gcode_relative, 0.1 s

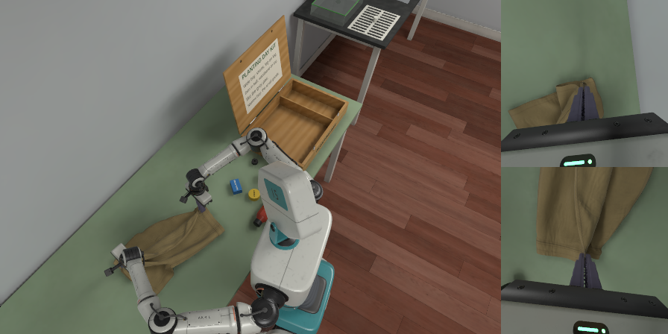R 506 -167 65, 0 0 -100, 92 -40 0, 3. L 684 208 94, 47 -6 -88, 84 -29 46, 3. Base. Camera -30 551 1621, 22 -54 -81, -92 -38 0

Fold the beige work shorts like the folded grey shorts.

T1 G91 G1 X4.9 Y-1.0 Z-5.7 A0.0 B-0.3 C-0.9 S2.9
T2 G91 G1 X11.5 Y-2.4 Z-11.6 A0.4 B0.2 C0.3 S0.2
